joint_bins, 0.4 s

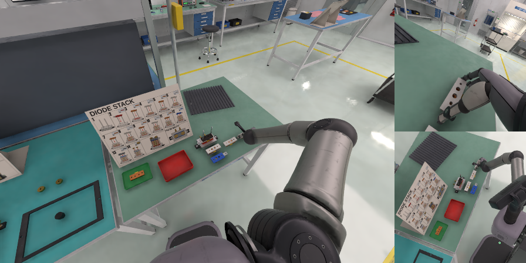R joints 105 62 24 90 28 43 -14, 508 -444 12, 46 9 -88, 20 -98 0, 61, tips 14 -12 103, 12 86 105, 6 38 52, -9 36 47. Torso joints 807. Base. Head -18 52. Camera 122 -26 673, 58 -19 -79, -31 -95 0

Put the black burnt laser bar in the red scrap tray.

148 136 121 140 136 134 113 193 128 128 128 128 128 128 128 128 128 128 128 128 128 128 128 128 128 128
